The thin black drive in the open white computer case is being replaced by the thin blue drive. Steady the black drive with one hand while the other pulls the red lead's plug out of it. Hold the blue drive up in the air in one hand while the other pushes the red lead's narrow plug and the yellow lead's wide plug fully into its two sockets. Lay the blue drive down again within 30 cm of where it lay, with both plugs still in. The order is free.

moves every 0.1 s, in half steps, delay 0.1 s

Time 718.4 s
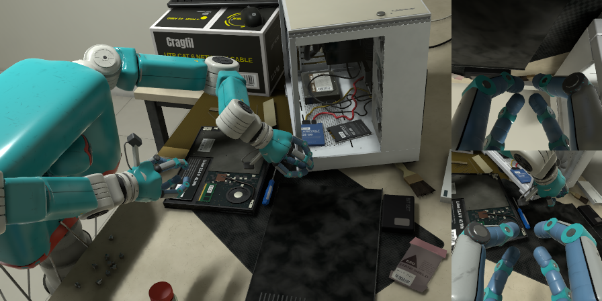C536 R455683476565537566549546426026t500481623i520500623m500520623r480500623e400617388 L526715510571571498453549574014t500516622i512500620m500489621r489500621e475687581

L578498501497500488500t500503502i507500503m500493503r492500503
L548496501
L514496501498502496500
Lm500497501
hold
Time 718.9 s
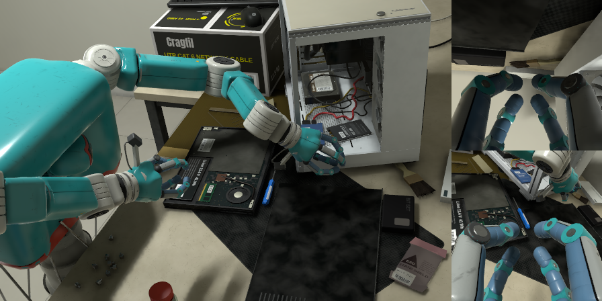C536 R455683476565537566549546426026t500481623i520500623m500520623r480500623e400617388 L542715510576565497458554573018t500517623i516500622m500485623r484500623e476686579

hold
L498496506
L497496510
L499498512
L499498512
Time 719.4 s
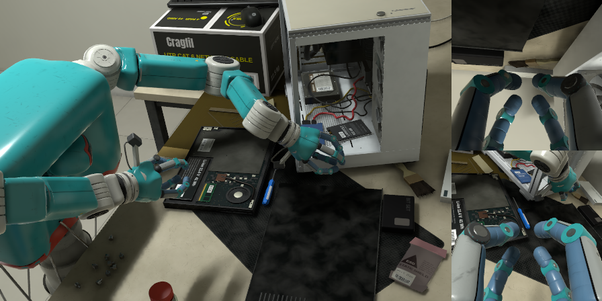C536 R455683476565537566549546426026t500481623i520500623m500520623r480500623e400617388 L542715511576565496458554573020t500517623i516500623m500484623r483500623e476686580

L499496512
L497496512
L497496512
L499496512
L499496512
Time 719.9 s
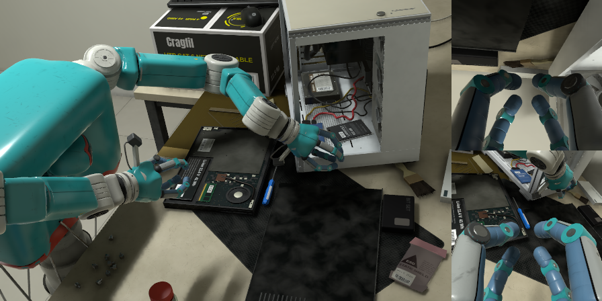C536 R455683476565537566549546426026t500481623i520500623m500520623r480500623e400617388 L542715514576565496458554573020t500517623i516500623m500484623r483500623e475686583

L499498512
L499498512
L499498512
L499498514
L499498518
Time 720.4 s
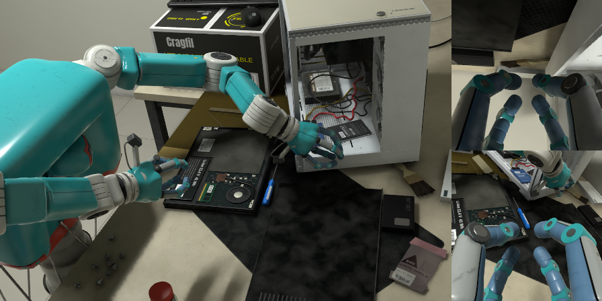C536 R455683476565537566549546426026t500481623i520500623m500520623r480500623e400617388 L542715516576565496458554573020t500517623i516500623m500484623r483500623e475686585

L500496500
hold
L498496502
hold
hold
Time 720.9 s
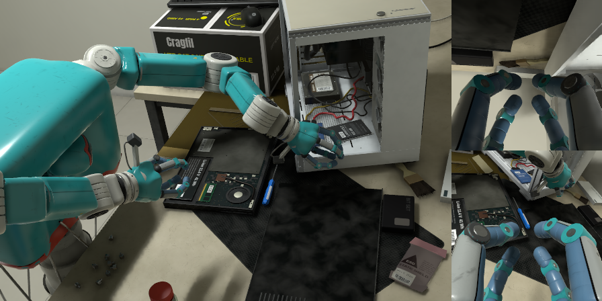C536 R455683476565537566549546426026t500481623i520500623m500520623r480500623e400617388 L542715516576565497458553573020t500517623i516500623m500484623r483500623e475686585

hold
L500498506500500500500
L501498512
L501498516
L503498518
L503494520
L503488520
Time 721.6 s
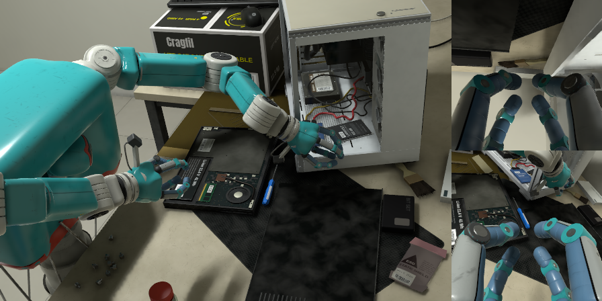C536 R455683476565537566549546426026t500481623i520500623m500520623r480500623e400617388 L542715517576565498457553574020t500517623i516500623m500484623r483500623e475686585

L503484522
L503480524
L502476526
L504474526
L504478528
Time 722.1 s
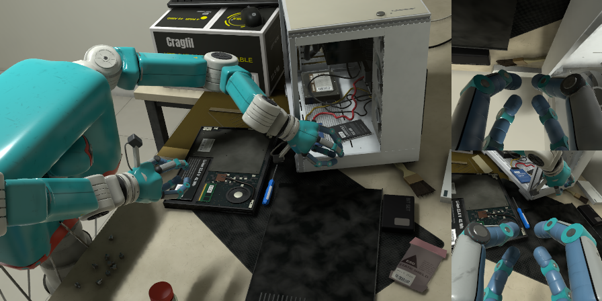C536 R455683476565537566549546426026t500481623i520500623m500520623r480500623e400617388 L542713517577564499457553573019t500516623i516500623m500484623r483500623e475686585

L506482530496506502500
L506484532
L508484535
L508484535496508504500
L510486537t500502500
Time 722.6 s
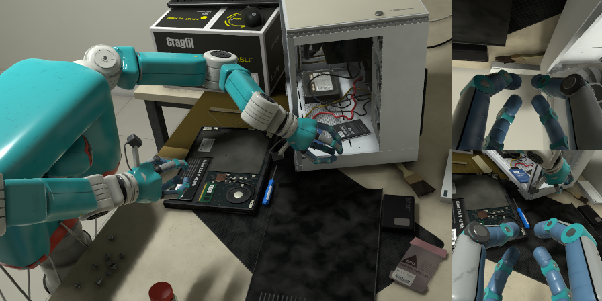C536 R455683476565537566549546426026t500481623i520500623m500520623r480500623e400617388 L542712518577563500457553573019t500516623i516500623m500484623r483500623e475685586

L510486537
L512486537498510506500
L512488537t500503501
L512488539
L514488539
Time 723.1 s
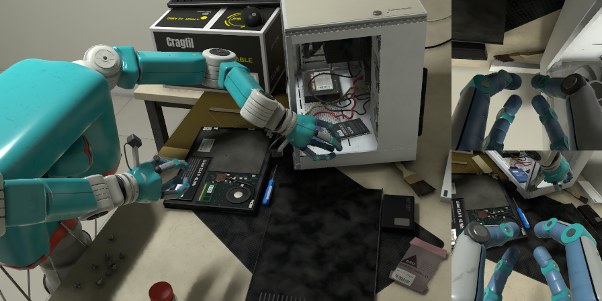C536 R455683476565537566549546426026t500481623i520500623m500520623r480500623e400617388 L542711520578563498458554573019t500516622i516500623m500484623r483500623e474685588

L514488539498510506500t500503501
L514490539
L514490539
L514490539498512504500
L516490541
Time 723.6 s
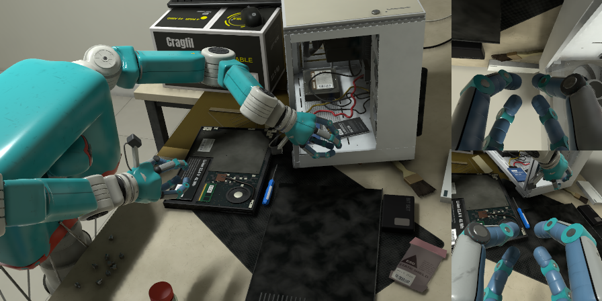C536 R455683476565537566549546426026t500481623i520500623m500520623r480500623e400617388 L542711522577563498458554573020t500517623i516500623m500484623r483500623e474684590

L516490541498510506500
L516490541
L516490541498512506500
L516490541
L516490541
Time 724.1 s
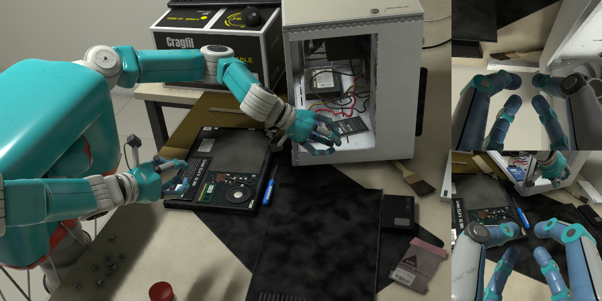C536 R454683476565537566549546426026t500481623i520500623m500520623r480500623e400617388 L542710523578563497460554574020t500517623i516500623m500484623r483500623e473684592

L516490541
L516490541498512506500
L516490541
L518490541
L518490541498512506500
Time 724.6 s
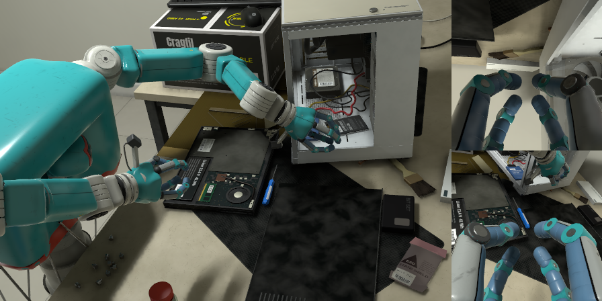C536 R454683476565537566549546426026t500481623i520500623m500520623r480500623e400617388 L542709525578563496460554574020t500517623i516500623m500484623r483500623e472683594

L516490541
L516490541
L516490541500512506500
L516490541
L516490541
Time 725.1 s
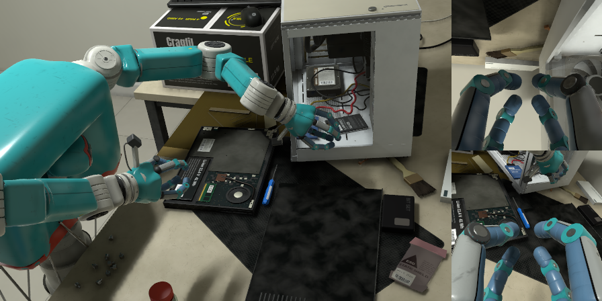C536 R454683476565537566549546426026t500481623i520500623m500520623r480500623e400617388 L543709527578563495462554575020t500517623i516500623m500484623r483500623e472682596

L516492541498512506500
L516492541
L518492541
L518490541
L516490541
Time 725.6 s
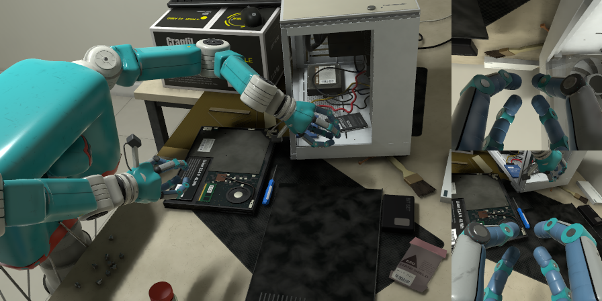C536 R454683476565537566549546426026t500481623i520500623m500520623r480500623e400617388 L543708529578562494463554575020t500517623i516500623m500484623r483500623e471682598

L516492539500512506500r499500501
Lt500503500r499500501
L516492533498510506500
hold
hold
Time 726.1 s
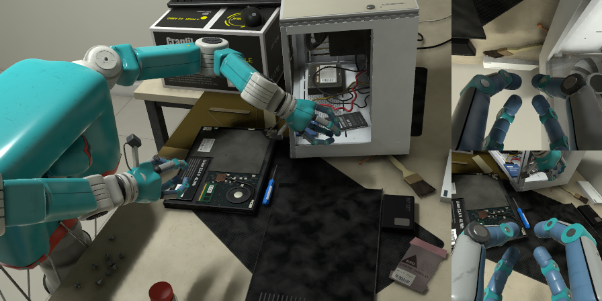C536 R454683476565537566549546426026t500481623i520500623m500520623r480500623e400617388 L543708530578563493463554576020t500516623i516500623m500484623r483500624e470681599

L516494535500510506500
L516492537t500503501
L518492541500512506500
L517492543t500504501
L519490543
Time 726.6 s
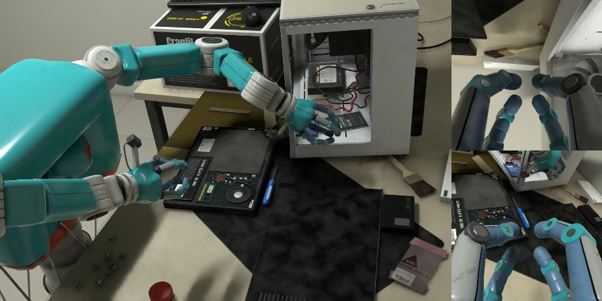C536 R454683475565537566549546426026t500481623i520500623m500520623r480500623e400617388 L543708531577563492463554576020t500517623i516500623m500484623r483500624e470681600

L519492543500512506500
L519492543500514506500t500503501
L517492543
L519492543
L520492541500512506500t500503501
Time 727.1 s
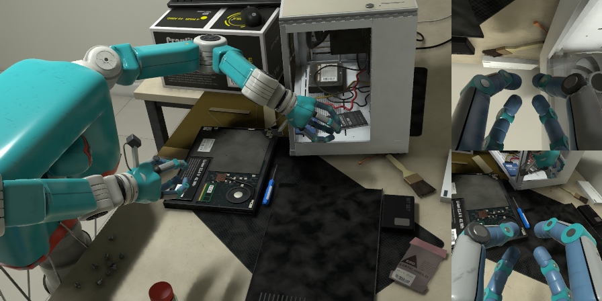C536 R454683476565537566549546426026t500481623i520500623m500520623r480500623e400617388 L544707533577563491464554576020t500517623i516500623m500484623r483500624e469680602

L520494541500514506500
L518494541
L517494543
L520494541
L520492541500514506500t500502500
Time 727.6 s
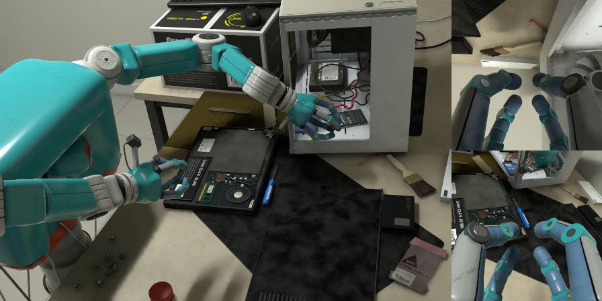C536 R454683476565537566549546426026t500481623i520500623m500520623r480500623e400617388 L544707534577563491465554577021t500517624i516500623m500484623r483500624e469679603

L518492541
L519492543
L520492541500514506500
L520492541
L519494543
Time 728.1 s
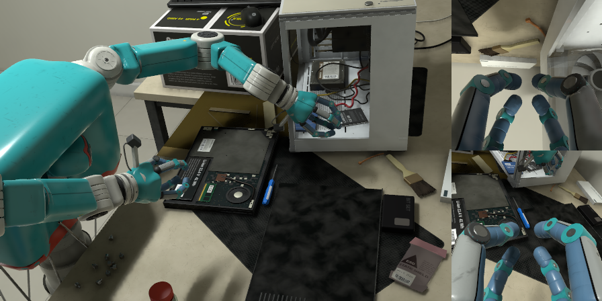C536 R454683476565537566549546426026t500481623i520500623m500520623r480500623e400617388 L545706536577563489467554577020t500517623i516500623m500484623r483500624e468679605

L519494543
L519494543500514508500t500503501
L517494543
L519494543
L519492543500514506500
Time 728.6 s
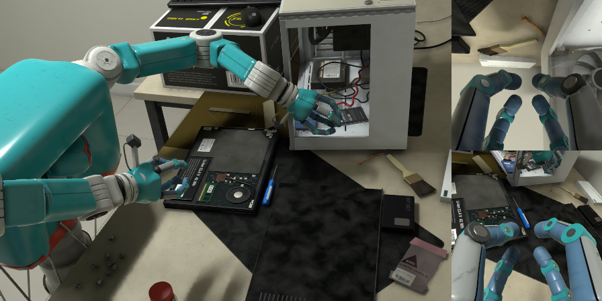C536 R454683475565537566549546426026t500481623i520500623m500520623r480500623e400617388 L545706538577563488468554578020t500517623i516500623m500484623r483500624e467678606

L519492543
L519494543500514508500
L519494543
L519492543500514508500
L519492543
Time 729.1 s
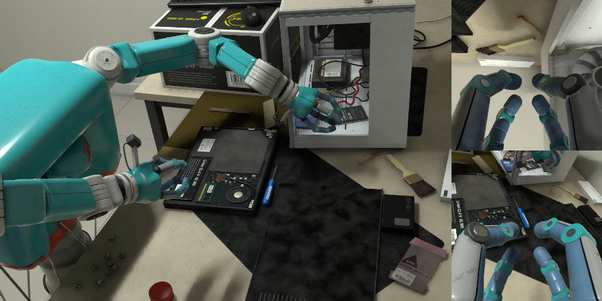C536 R454683476565537566549546426026t500481623i520500623m500520623r480500623e400617388 L546705540577562487469554578020t500517623i516500623m500484623r483500624e466677608

L519492543500514508500
L519492543
L519492543500514508500
L519492543
L519492543500514508500
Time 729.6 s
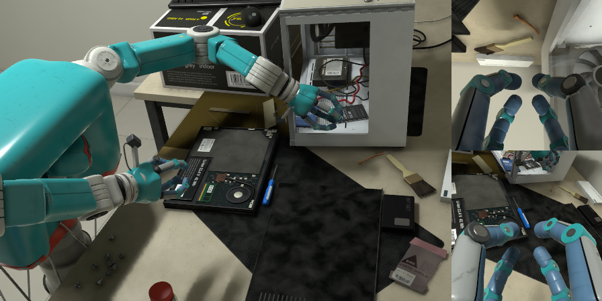C536 R454683476565537566549546426026t500481623i520500623m500520623r480500623e400617388 L546705541577562486470554579020t500517623i516500623m500484623r483500624e465676609

L519492543
L517494543500514508500
L517494543500516508500t500503500
L519494543
L519492543
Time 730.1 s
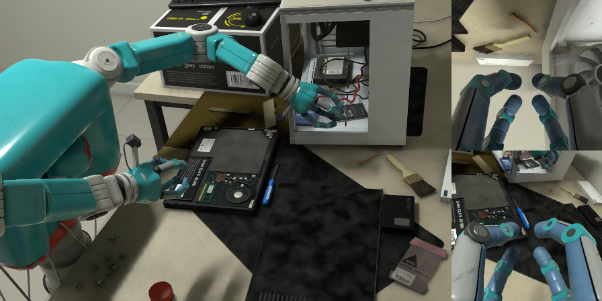C536 R454683476565537566549546426026t500481623i520500623m500520623r480500623e400617388 L547704543577562485472554579020t500517623i516500623m500484623r483500624e464675611

L519494543499514510500
L519494543
L519492543500514508500
L519492543
L519492543502516508500
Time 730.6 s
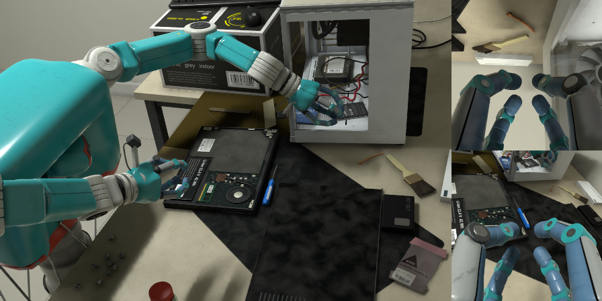C536 R454683476565537566549546426026t500481623i520500623m500520623r480500623e400617388 L547704545577562483473555579020t500517623i516500623m500484623r483500624e464675612

L519492543
L519492543
L517494543500514508500t500502501
hold
hold
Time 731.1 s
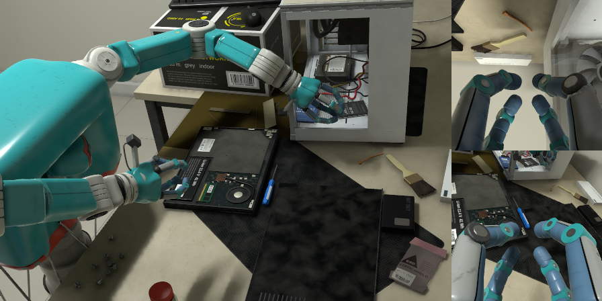C536 R454683476565537566549546426026t500481623i520500623m500520623r480500623e400617388 L548704547576562482474555580020t500517623i516500623m500484623r483500624e463674614

L516494535
hold
Lt500501500
hold
hold
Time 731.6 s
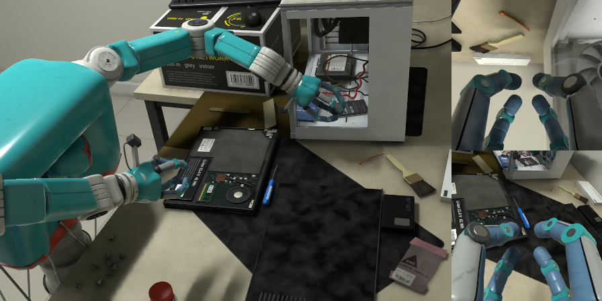C536 R454683476565537566549546426026t500481623i520500623m500520623r480500623e400617388 L548703548576562482475554580021t500517623i516500623m500484623r483500624e462673614

L514496531500512508500
L516494533
L518494537500512508500
L518494539
L520494541500514508500
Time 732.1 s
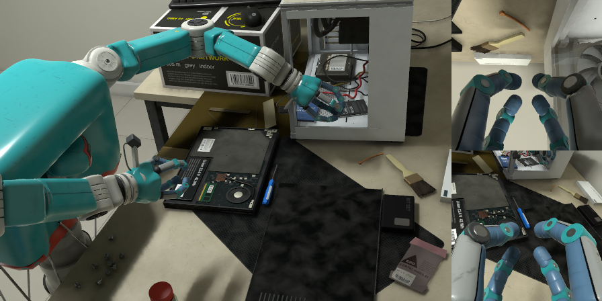C536 R454683476565537566549546426026t500481623i520500623m500520623r480500623e400617388 L548703548576562481476554580020t500517623i516500623m500484623r483500624e462673614

L519492543
L521492543t500501500
L523492544
L523490544500514506500
L523490544
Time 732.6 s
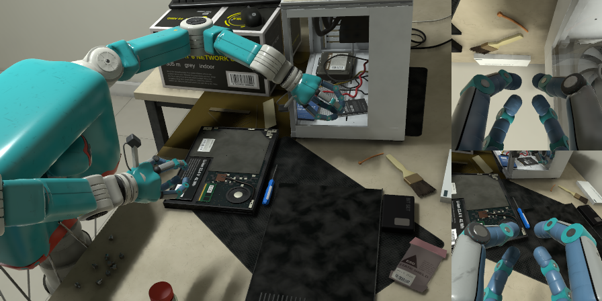C536 R454683476565537566549546426026t500481623i520500623m500520623r480500623e400617388 L549703549575563480476554581020t500517623i516500623m500484623r483500624e462672615

L525490544
L525490546500512506500
L525490546
L525488546500512506500
L525488546
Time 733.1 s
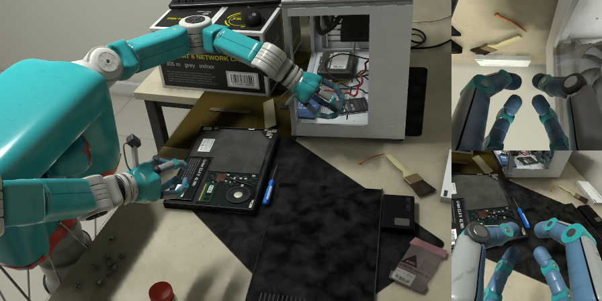C536 R454683476565537566549546426026t500481623i520500623m500520623r480500623e400617388 L549703551574563479478554581020t500517623i516500623m500484623r483500624e461671616

L527488546t500500501
L527488546500510504500
L527486548498512504500
L527486548
L529486548t500500499
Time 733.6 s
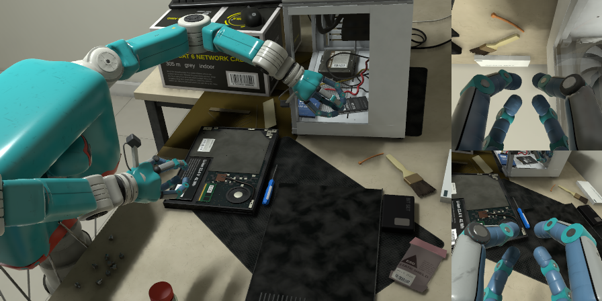C536 R454683476565537566549546426026t500481623i520500623m500520623r480500623e400617388 L550703552574563477480554582020t500517624i516500623m500484623r483500624e460671617

L529486550500508504500
L527488550500510506500
L527488548
L525490546
L518494539500510506500
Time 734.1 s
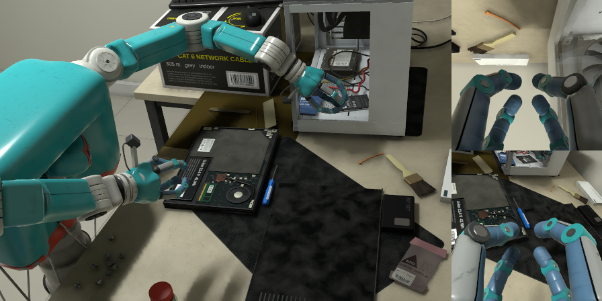C536 R454683476565536566549546426026t500481623i520500623m500520623r480500623e400617388 L552702555574563476481554582020t500517623i516500623m500484623r483500624e460669618

L516494539
L518494539
L518492539498512508500
L520492539
L520494541
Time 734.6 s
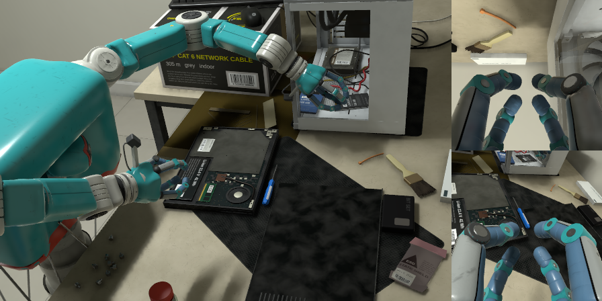C536 R454683475565536566549546426026t500481623i520500623m500520623r480500623e400617388 L552701557574563475483553583020t500517623i516500623m500483623r483500624e459669618

L502506502500502500500
hold
hold
L498496504
hold
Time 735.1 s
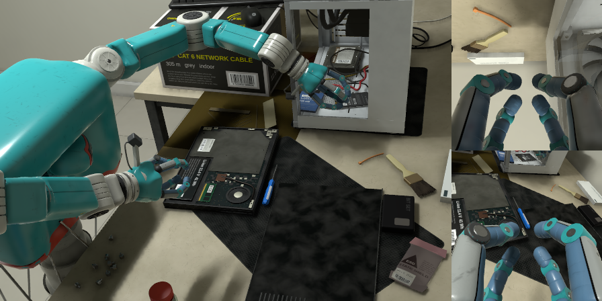C536 R454683476565537566549546426026t500481623i520500623m500520623r480500623e400617388 L553701558574562476483553583020t500517623i516500623m500483623r483500624e459669618

L496498502498502502500
L483498491498504502500
L467500478498508502500
L454502471500514502500
L448506473500520504500
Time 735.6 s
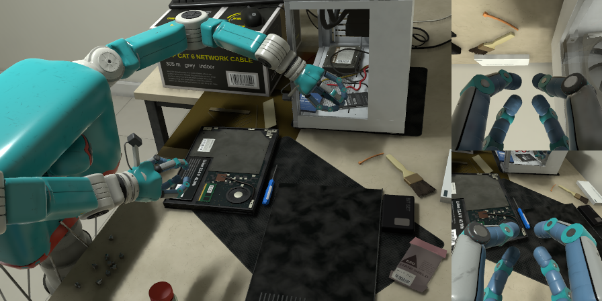C536 R455683476565537566549546426026t500481623i520500623m500520623r480500623e400617388 L550702555573563473485553583020t500517623i516500623m500483623r483500624e458668619

L449508481502524506500
L452508491502526506500
L454510495502526506500
L454510497504528506500
L454512501504528506500
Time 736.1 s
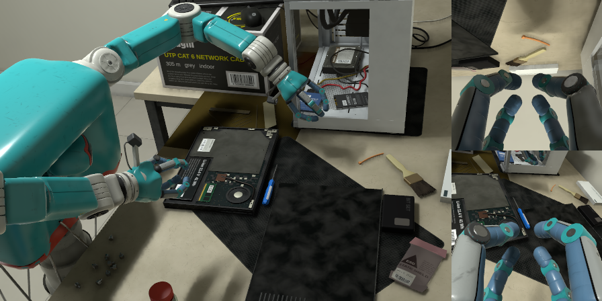C536 R455683476565537566549546426026t500481623i520500623m500520623r480500623e400617388 L537705550562567459501551586020t500517623i516500623m500483623r483500624e453664624

L456510505504526506500
L457510513504526508500
L461508520502528506500
L465506520502524504500
L469504518502520504500
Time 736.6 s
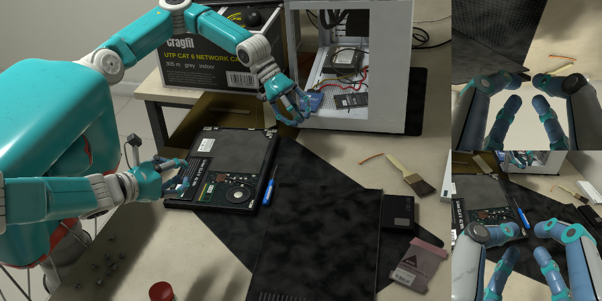C536 R455683476565537566549546426026t500481623i520500623m500520623r480500623e400617388 L524709552546571447521549584020t500517623i516500623m500483623r483500624e447658629

L473504514502518504500
L481502511502514504500
L490500507
L496498502
hold
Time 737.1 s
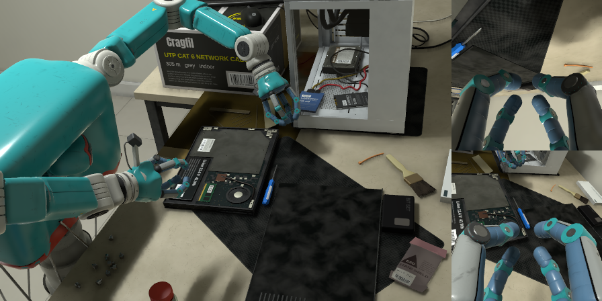C536 R455683476565537566549546426026t500481623i520500623m500520623r480500623e400617388 L518710556536574443530549582020t500517623i516500623m500483623r483500624e444655631

hold
hold
L504496502
L508496506
L508498506
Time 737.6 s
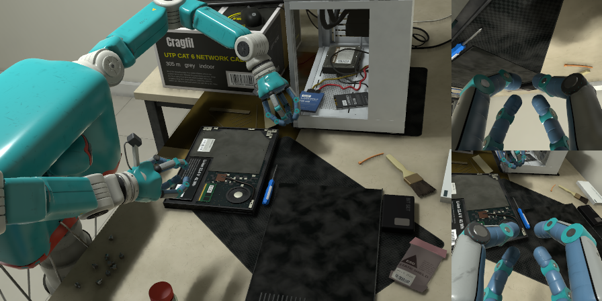C536 R455683476565537566549546426026t500481623i520500623m500520623r480500623e400617388 L519710556536574443530549582020t500517623i516500623m500483623r483500624e444655630

L508498506
L508496506
L508496506
L510498507
L510498507
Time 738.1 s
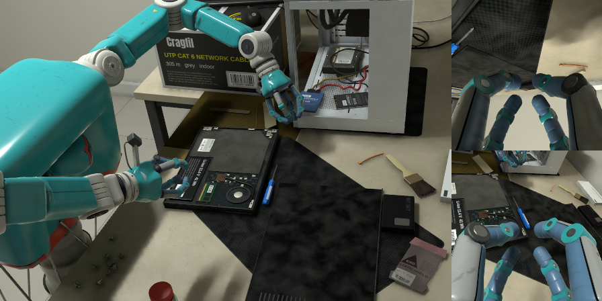C536 R455683476565537566549546426026t500481623i520500623m500520623r480500623e400617388 L521710558536574443530549582020t500517623i516500623m500483623r483500624e445656630

L508498506
L508498506
L508496506
L508496506
L510498507
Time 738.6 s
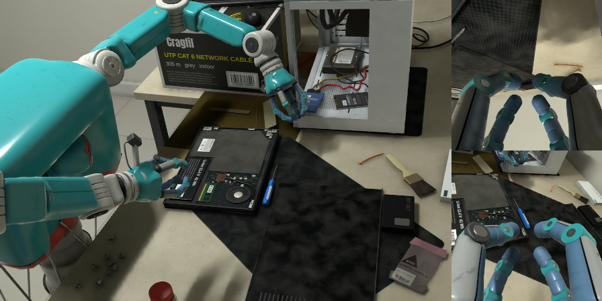C536 R455683476565537566549546426026t500481623i520500623m500520623r480500623e400617388 L524710559536574443530549582020t500517623i516500623m500483623r483500624e446658630

L508498506
L498498502
hold
hold
hold
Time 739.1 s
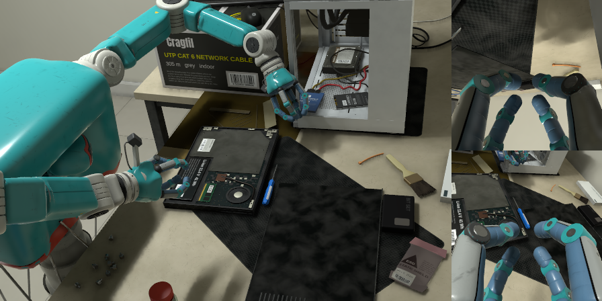C536 R455683476565537566549546426026t500481623i520500623m500520623r480500623e400617388 L524710560536574443530549582020t500517623i516500623m500483623r483500624e446658630

hold
hold
L504498504
L508498506
L509498509
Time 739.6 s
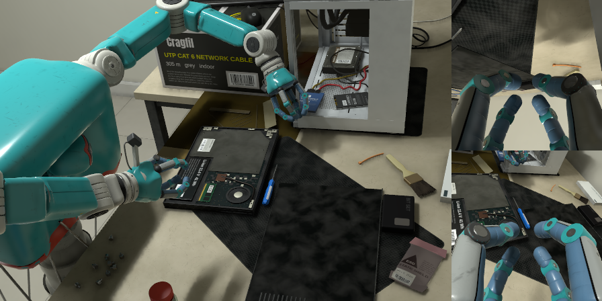C536 R454683476565537566549546426026t500481623i520500623m500520623r480500623e400617388 L524710560536574443530549582020t500517623i516500623m500483623r483500624e446659630

L513496511
L513494511
L515490513
L515486513
L517482515
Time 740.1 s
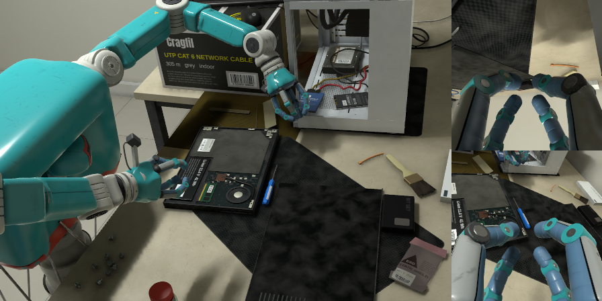C536 R454683476565537566549546426026t500481623i520500623m500520623r480500623e400617388 L525710560537574444529548583020t500517623i516500623m500483623r483500624e446659630

L519480515
L519480517
L521480519t500500501
L523482523
L525482524t500501501
